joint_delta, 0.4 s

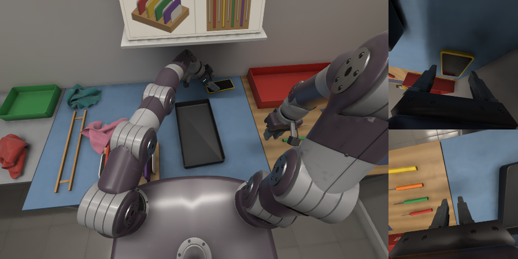R joints 27 0 17 130 1 33 -31, 292 -306 921, 1 0 -100, -6 100 0, 23. L joints -19 76 9 23 -138 -55 101, 648 -137 842, 15 -63 -77, 98 22 1, 77. Torso joints 629. Base. Head -3 60. Camera 9 -5 1487, 49 -2 -87, -5 -100 0

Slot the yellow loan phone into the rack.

L500524486490500500500500 B500500500 E500499
